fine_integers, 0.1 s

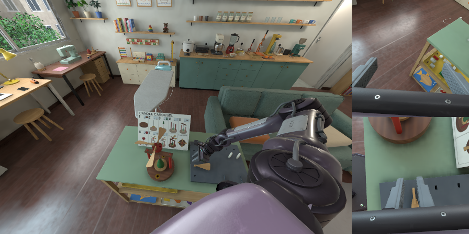R 372 -350 145, 29 35 -89, 77 -64 0, 20. L 240 397 347, 83 -2 -56, 7 -99 13, 110. Base. Head -34 43. Camera 136 -31 871, 60 -42 -69, -56 -83 1
37221,-34994,14498,-25990,-12162,-6315,2026,23983,39709,34682,26933,1865,14333,11000,0,0,0,-5961,7522

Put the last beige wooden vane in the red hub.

35268,-37806,10930,-25673,-12263,-6613,2026,23998,39707,34701,26934,1870,14342,11000,-3,4,2,-5937,7526
